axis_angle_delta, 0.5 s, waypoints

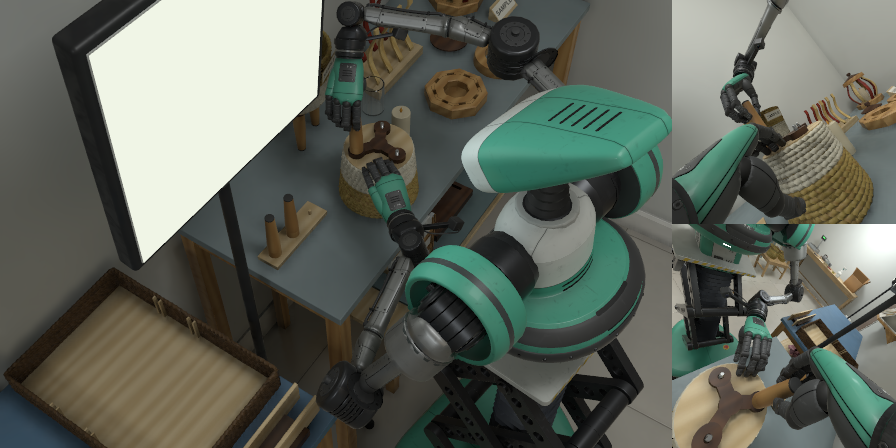R 542 -86 242, -1 -1 -100, -57 82 0, 15, tips 14 32 123, 21 64 125, 3 61 124, -13 58 121, -27 60 109. L 442 -79 115, 64 -42 -65, -59 28 -76, 78, tips 15 0 124, 21 -94 125, 4 -93 125, -13 -94 121, -28 -95 107. Base. Camera -351 832 1506, 45 -43 -78, -72 -69 -4

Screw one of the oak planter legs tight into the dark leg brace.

right position: -0.1 0.2 -0.1; rotation: -0.01 -0.01 -1.00 60.2; gripper: 0.1; thumb: 0.5 2.4 -0.9; index: -0.1 -1.6 -0.5; middle: 0.1 -0.6 -0.1; ring: 0.0 0.0 0.0; little: 0.0 0.0 0.0
left position: 0.0 0.1 -0.6; rotation: 0.26 0.96 0.01 1.1; gripper: 6.3; thumb: 0.0 0.0 0.1; index: 0.1 0.1 0.0; middle: 0.0 1.3 -0.1; ring: 0.0 0.0 0.0
base: 0.0 0.0 0.0
